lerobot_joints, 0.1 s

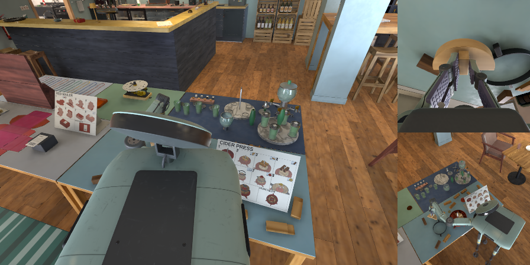R joints -50 99 86 66 -79 -106 57, 815 257 107, -7 33 -94, -95 -32 -4, 17. Torso joints 608. Base. Camera -259 -122 952, 78 6 -62, 5 -100 -4
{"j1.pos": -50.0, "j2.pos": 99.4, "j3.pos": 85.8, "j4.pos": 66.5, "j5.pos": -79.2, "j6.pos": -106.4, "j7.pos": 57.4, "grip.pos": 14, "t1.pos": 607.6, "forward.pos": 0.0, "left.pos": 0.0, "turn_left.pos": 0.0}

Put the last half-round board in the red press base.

{"j1.pos": -52.2, "j2.pos": 103.5, "j3.pos": 89.9, "j4.pos": 69.6, "j5.pos": -87.8, "j6.pos": -105.5, "j7.pos": 46.0, "grip.pos": 0, "t1.pos": 607.8, "forward.pos": -0.1, "left.pos": -0.1, "turn_left.pos": 0.0}
